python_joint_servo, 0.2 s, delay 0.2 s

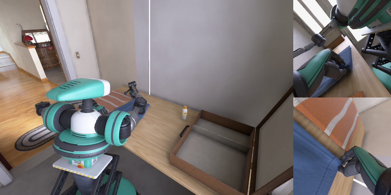R joints 103 8 -74 44 64 -65 -30, 771 -60 31, 22 -41 -88, 55 80 -24, 9, tips 15 35 124, 20 58 125, 4 59 125, -13 58 122, -27 60 109. L joints 78 71 -70 119 143 -66 -84, 374 99 32, -19 -47 -86, 33 80 -50, 9, tips 15 -35 125, 21 -59 126, 4 -59 125, -13 -59 121, -28 -60 109. Torso joints 99. Base. Camera -436 -517 785, 83 23 -50, 26 -97 -1
right.servo_j([1.797, 0.137, -1.288, 0.774, 1.116, -1.142, -0.517])
right.gripper.move(0.009)
right.move_thumb(0.015, 0.035, 0.124)
right.move_index(0.020, 0.058, 0.125)
right.move_middle(0.004, 0.059, 0.125)
right.move_ring(-0.013, 0.058, 0.122)
right.move_little(-0.027, 0.060, 0.109)
left.servo_j([1.363, 1.233, -1.228, 2.077, 2.498, -1.144, -1.464])
left.gripper.move(0.009)
left.move_thumb(0.015, -0.035, 0.125)
left.move_index(0.021, -0.059, 0.126)
left.move_middle(0.004, -0.059, 0.125)
left.move_ring(-0.013, -0.059, 0.121)
left.move_little(-0.028, -0.060, 0.109)
torso.move(0.099)
base.move(0.000, 0.000, 0.000)

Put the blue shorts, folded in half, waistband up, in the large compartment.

right.servo_j([1.798, 0.134, -1.288, 0.772, 1.116, -1.143, -0.516])
right.gripper.move(0.016)
right.move_thumb(0.015, 0.031, 0.124)
right.move_index(0.021, 0.061, 0.125)
right.move_middle(0.004, 0.062, 0.125)
right.move_ring(-0.013, 0.062, 0.122)
right.move_little(-0.027, 0.064, 0.109)
left.servo_j([1.362, 1.233, -1.228, 2.075, 2.498, -1.145, -1.466])
left.gripper.move(0.016)
left.move_thumb(0.015, -0.031, 0.124)
left.move_index(0.021, -0.062, 0.125)
left.move_middle(0.004, -0.062, 0.125)
left.move_ring(-0.013, -0.063, 0.121)
left.move_little(-0.028, -0.065, 0.109)
